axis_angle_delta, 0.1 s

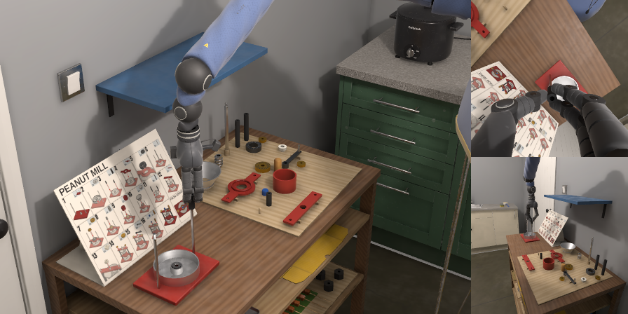R 870 -106 1027, 1 1 -100, -24 97 1, 3, tips 0 -14 177, 15 12 178, -15 10 178. Base. Camera 677 1563 2129, 4 -86 -51, -100 -3 -1

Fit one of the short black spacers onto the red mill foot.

position: -0.1 -0.1 -3.4; rotation: 0.17 -0.98 0.00 4.0; gripper: 0.0; thumb: 0.0 0.8 -0.4; index: 0.0 -0.6 -0.2; middle: 0.0 -0.7 -0.3
base: 0.0 0.0 0.0
